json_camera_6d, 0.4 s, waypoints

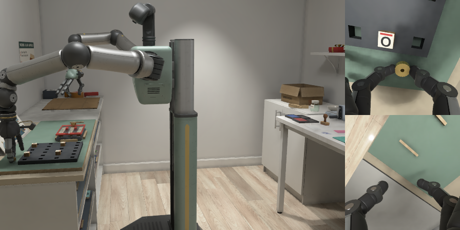R -584 -130 2113, 1 98 19, -61 16 -78, 48, tips 0 -33 145, 23 103 129, 0 32 146, -23 103 129. L -623 164 1375, 1 98 18, 25 17 -95, 19, tips 0 19 144, 23 -97 134, 0 -17 146, -23 -96 135. Base. Camera 454, 0 -98 -19
{"right": {"position": [-0.584, -0.130, 2.113], "rotation": [0.792, 0.111, -0.600, -0.610, 0.157, -0.777], "gripper": 0.048, "thumb": [0.000, -0.033, 0.145], "index": [0.023, 0.103, 0.129], "middle": [0.000, 0.032, 0.146], "ring": [-0.023, 0.103, 0.129]}, "left": {"position": [-0.623, 0.164, 1.375], "rotation": [0.969, -0.057, 0.239, 0.245, 0.172, -0.954], "gripper": 0.019, "thumb": [0.000, 0.019, 0.144], "index": [0.023, -0.097, 0.134], "middle": [0.000, -0.017, 0.146], "ring": [-0.023, -0.096, 0.135]}, "base": [0.000, 0.000, 0.000]}

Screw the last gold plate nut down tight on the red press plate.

{"right": {"position": [-0.584, -0.130, 2.113], "rotation": [0.792, 0.111, -0.600, -0.610, 0.157, -0.777], "gripper": 0.048, "thumb": [0.000, -0.034, 0.144], "index": [0.023, 0.103, 0.129], "middle": [0.000, 0.033, 0.146], "ring": [-0.023, 0.103, 0.128]}, "left": {"position": [-0.615, 0.105, 1.387], "rotation": [0.941, -0.074, 0.330, 0.338, 0.166, -0.926], "gripper": 0.004, "thumb": [0.000, 0.006, 0.140], "index": [0.023, -0.087, 0.141], "middle": [0.000, 0.003, 0.137], "ring": [-0.023, -0.085, 0.142]}, "base": [0.000, 0.000, -0.001]}
